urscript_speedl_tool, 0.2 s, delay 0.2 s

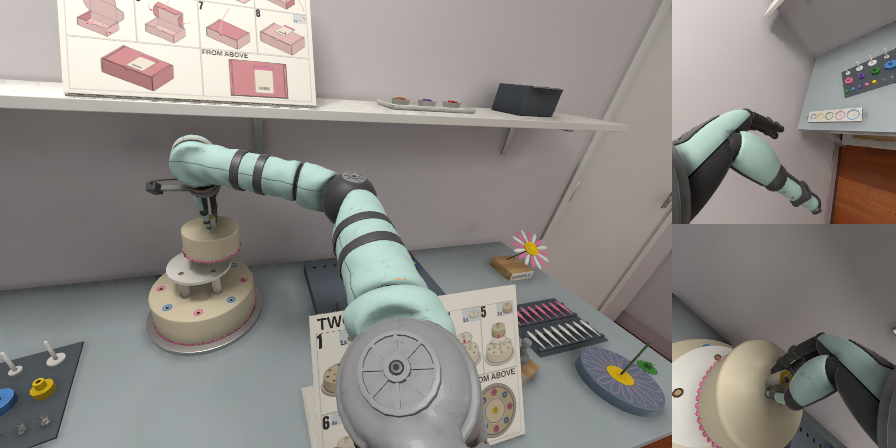R -273 342 591, 0 100 0, -22 0 97, 13, tips 13 25 104, 20 50 105, 4 52 106. L -486 110 -273, 0 100 0, 91 0 -41, 81, tips 13 10 103, 18 -89 104, 3 -90 105. Base. Head -66 27. Camera 617, 4 48 88, 100 -8 0

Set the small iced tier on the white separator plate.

speedl(in_tool([0.034, -0.001, 0.027, 0.01, -0.03, -0.13]), a=5) # right
rq_move(255) # right
set_thumb([0.000, 0.000, 0.000]) # right
set_index([0.000, 0.000, 0.000]) # right
set_middle([0.000, 0.000, 0.000]) # right
speedl(in_tool([0.000, 0.000, 0.000, 0.00, 0.00, 0.00]), a=5) # left
rq_move(0) # left
set_thumb([0.000, 0.000, 0.000]) # left
set_index([0.000, 0.000, 0.000]) # left
set_middle([0.000, 0.000, 0.000]) # left
set_base([0.000, 0.000, 0.00])
set_head([0.00, 0.00])
